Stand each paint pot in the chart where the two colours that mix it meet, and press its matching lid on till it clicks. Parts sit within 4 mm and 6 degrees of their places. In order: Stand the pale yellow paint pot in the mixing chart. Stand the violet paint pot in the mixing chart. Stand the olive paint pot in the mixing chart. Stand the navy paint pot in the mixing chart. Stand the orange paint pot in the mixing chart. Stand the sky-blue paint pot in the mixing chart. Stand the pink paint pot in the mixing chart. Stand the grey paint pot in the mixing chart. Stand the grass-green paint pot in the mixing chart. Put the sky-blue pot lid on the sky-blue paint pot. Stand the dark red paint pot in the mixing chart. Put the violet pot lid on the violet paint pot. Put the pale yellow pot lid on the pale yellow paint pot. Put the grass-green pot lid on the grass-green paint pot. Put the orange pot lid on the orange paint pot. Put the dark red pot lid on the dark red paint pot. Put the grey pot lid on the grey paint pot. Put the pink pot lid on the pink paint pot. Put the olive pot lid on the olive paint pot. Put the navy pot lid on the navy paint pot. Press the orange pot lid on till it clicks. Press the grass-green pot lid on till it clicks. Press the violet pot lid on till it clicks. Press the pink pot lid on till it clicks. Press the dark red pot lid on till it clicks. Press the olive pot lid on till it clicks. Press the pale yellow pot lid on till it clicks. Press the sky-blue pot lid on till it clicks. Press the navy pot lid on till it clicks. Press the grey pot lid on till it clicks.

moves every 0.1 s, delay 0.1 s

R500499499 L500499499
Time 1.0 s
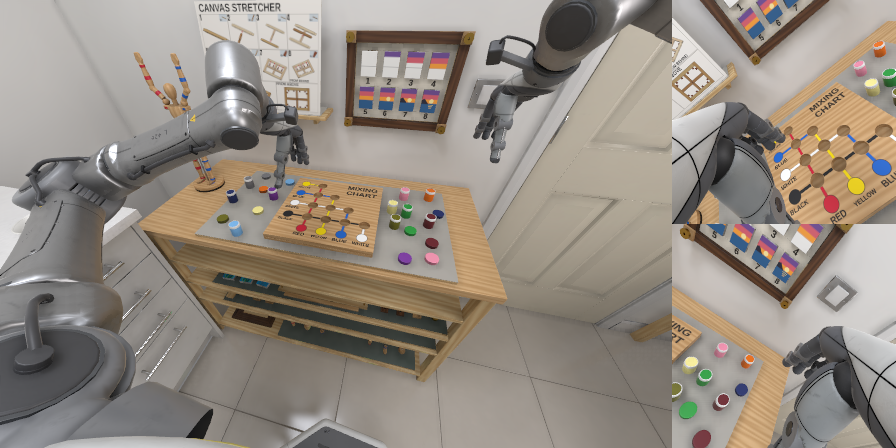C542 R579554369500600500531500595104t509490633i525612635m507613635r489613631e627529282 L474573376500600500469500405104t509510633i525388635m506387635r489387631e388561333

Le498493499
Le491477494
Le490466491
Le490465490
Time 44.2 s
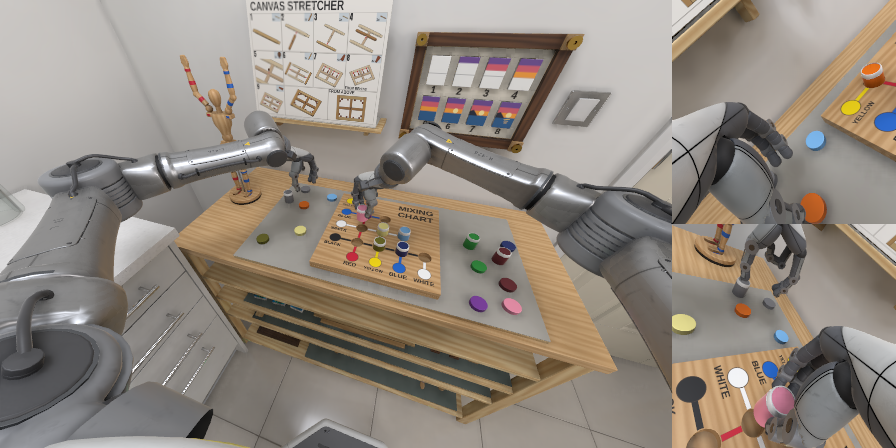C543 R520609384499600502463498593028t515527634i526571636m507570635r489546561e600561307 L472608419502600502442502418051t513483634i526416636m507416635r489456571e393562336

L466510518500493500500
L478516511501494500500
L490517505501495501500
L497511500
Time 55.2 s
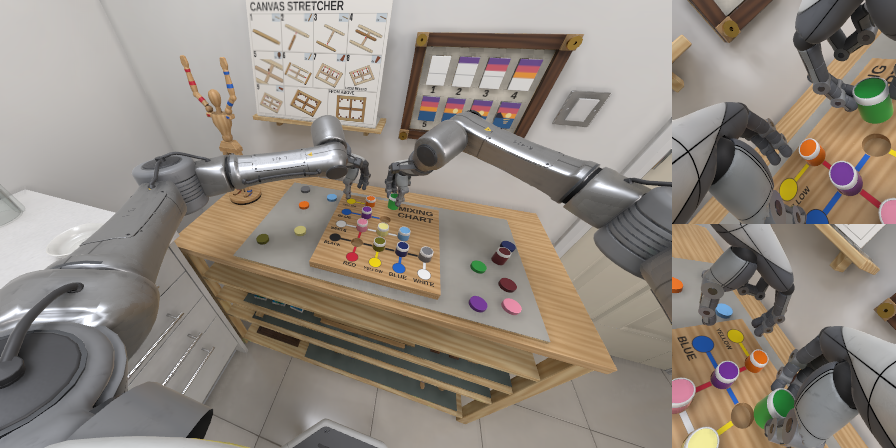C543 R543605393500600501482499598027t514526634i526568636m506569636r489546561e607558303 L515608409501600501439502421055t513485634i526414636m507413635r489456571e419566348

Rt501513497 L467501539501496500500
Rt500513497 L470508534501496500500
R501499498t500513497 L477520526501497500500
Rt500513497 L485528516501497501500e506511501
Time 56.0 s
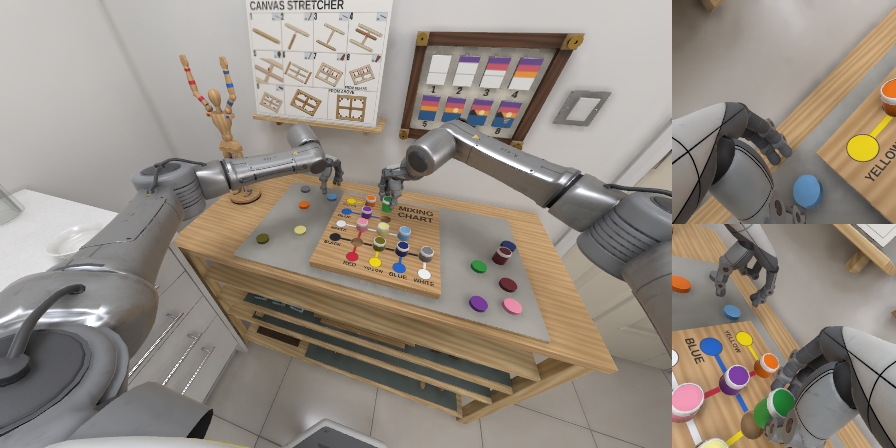C543 R540609394500600503480497598027t514526634i526569636m506569636r489546561e605560304 L496621431501600502445502416055t513485634i526414636m507413635r489456571e417569347

Rt500513497 L501499498500500500500
Rt500513497
Rt500513497
Rt500513497
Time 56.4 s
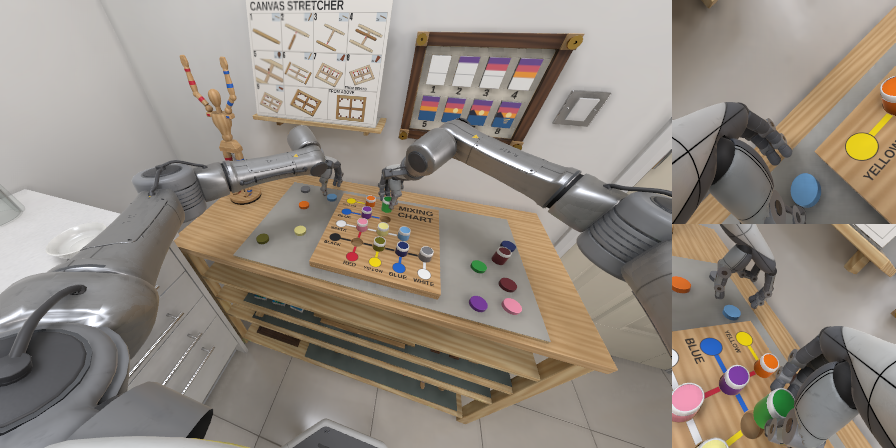C543 R540609394500600503480497598027t514526634i527568636m506569636r489546561e605560304 L496621431501600502445502416055t513485634i526414636m507413635r489456571e417570347

Rt500513497i498492498
R502498498t500513497 L502497498
Rt500513497
Rt500513497 L502498498
Rt500513497
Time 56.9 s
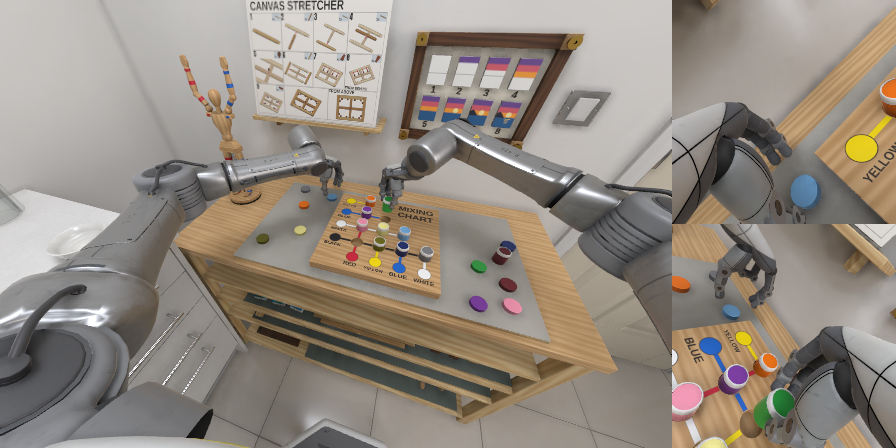C543 R541609394500600503480497598027t514526634i526568636m506569636r489546561e606560304 L497621431501600502446502416055t513485634i526414636m507413635r489456571e418570347

R500499498t500513497
Rt500513497 Lt500499500i500501500m500501500
R501507499t500513497i498491497 L500506498t501495500i500505500m500504500
R501518499t500513497 L500517498t501495500m500505500
R501523499t500513497 L500522499t501495500i500506500m500505500
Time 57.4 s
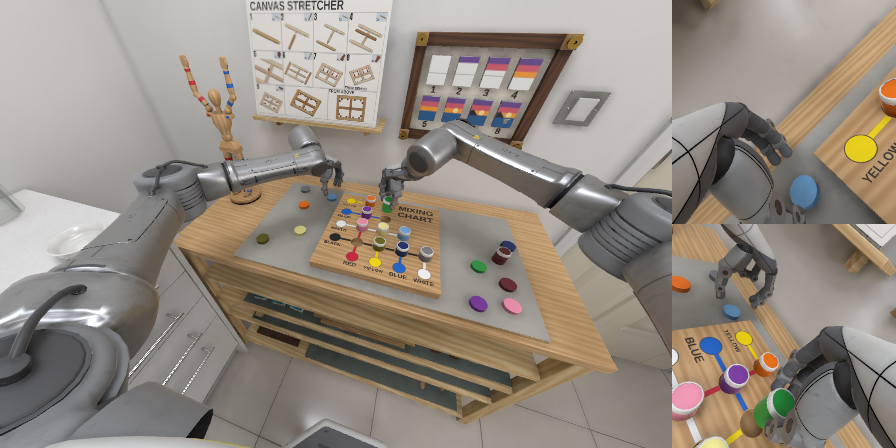C543 R541610394500600503480497598027t514526634i526568636m506569636r489546561e606561304 L497622431501600502445502416052t513484634i526415636m507415635r489456571e418570347

R500521499t500513497 L500519499t501496500i500506500m500505500
R500517499t500513498m501497499 L500511498t501496500i500506500m500505500
R500513498t500513498 L500503498t501496500i500506500m500505500
R500509498t500513497 Lt501496500i500506500m500505500
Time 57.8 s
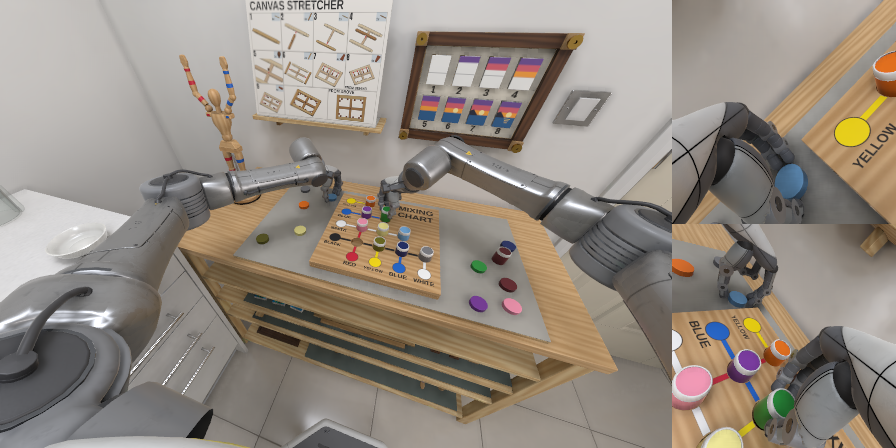C543 R541619394500600502480498598027t514525634i525568636m506569636r489546561e605566303 L497630431501600502445502416040t514478634i526423636m507422635r489456571e418575346

R500506498t500513497 Lt501496500i500506500m500505500
R501503499t500513497 Lt500500499i500501500m500505500
Rt500513497 Lm500502500
Rt499513497 Lt501494499i499504499m500501499
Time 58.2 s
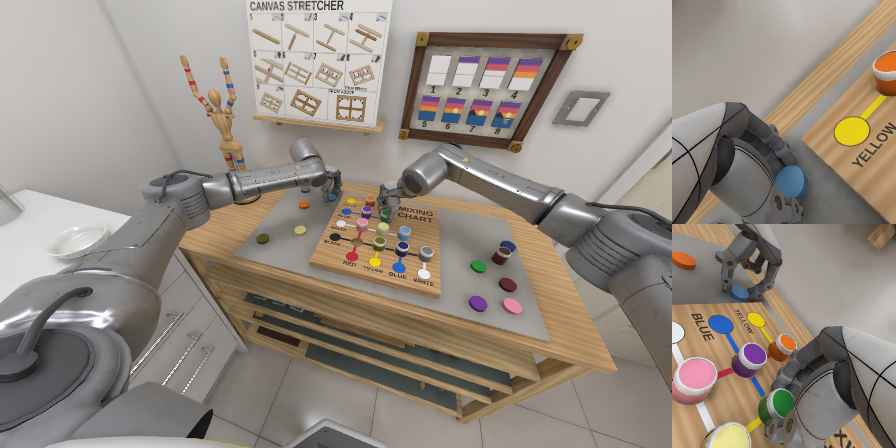C543 R541622394500600503480497598027t514526634i526568636m507569636r489546561e605567303 L497630431501600502445502416033t514477634i526428636m507427636r489456571e418575346

Rt499513497 Lt501489499i499507499m500503499r500500497
Rt499513497 Lt501486498i499508498m500505498
Rt499513497 L501499499t501487498i499507498r500500497
Rt499512498i499492498 Lt501487498i499507498r500500497
